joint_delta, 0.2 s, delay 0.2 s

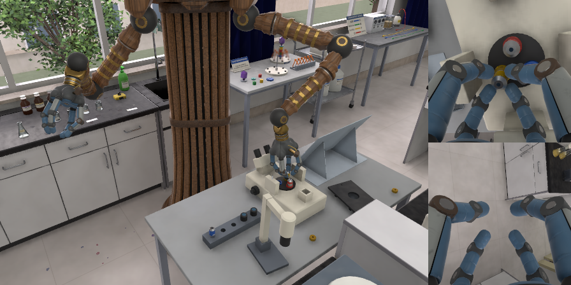R joints -87 -41 105 133 29 -91 110, 622 -519 469, 67 -21 -71, -20 -98 10, 50, tips 0 -35 179, 35 0 179, 0 35 179, -35 0 179. L joints 67 81 -136 117 45 -64 -136, 481 408 135, 10 20 -97, 90 -43 0, 28, tips 0 24 178, 24 -1 178, -2 -23 178, -24 2 178. Torso joints 581. Base. Camera 1730 33 1073, -85 2 -52, 4 100 -2

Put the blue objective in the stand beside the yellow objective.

R501501499500499501499499t500500500i500500500m500500500r500500501 L506522517529517486506504t500502501i503501500m501497501r498498501 T501 B500500500
